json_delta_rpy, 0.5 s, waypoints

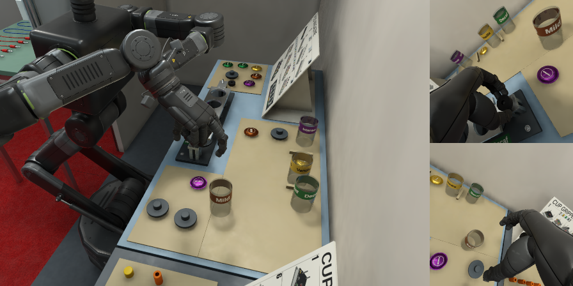R 469 -322 230, 0 0 -100, 99 -17 0, 91, tips 15 -7 124, 24 99 125, 6 99 125, -10 41 66, -21 39 59. L 398 -140 82, 2 0 -100, -100 -1 -2, 25, tips 15 -24 124, 24 -64 125, 7 -64 125, -10 -43 56, -22 -42 51. Base. Camera 630 -805 660, -19 74 -65, 97 25 0

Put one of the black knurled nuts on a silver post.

{"right": {"position": {"x": 0.1, "y": -0.2, "z": -0.1}, "grip": 0.51, "thumb": {"thumb_x": 0.0, "thumb_y": 19.7, "thumb_z": 0.1}, "index": {"index_x": 0.0, "index_y": -22.3, "index_z": 0.1}, "middle": {"middle_x": 0.0, "middle_y": -23.0, "middle_z": 0.0}, "ring": {"ring_x": 0.0, "ring_y": 0.0, "ring_z": 0.2}, "little": {"little_x": 0.3, "little_y": 0.0, "little_z": 0.0}}, "left": {"position": {"x": 0.2, "y": 0.7, "z": -1.9}, "rotation": {"roll": 0.1, "pitch": 0.1, "yaw": 0.1}, "grip": 0.42, "thumb": {"thumb_x": -0.1, "thumb_y": 9.2, "thumb_z": 0.1}, "index": {"index_x": 0.0, "index_y": -10.9, "index_z": 0.1}, "middle": {"middle_x": 0.0, "middle_y": -11.9, "middle_z": 0.1}, "ring": {"ring_x": 0.0, "ring_y": 1.0, "ring_z": 4.0}, "little": {"little_x": 1.0, "little_y": 2.0, "little_z": 2.0}}, "base": {"forward": 0.0, "left": -0.1, "turn_left": 0.0}}
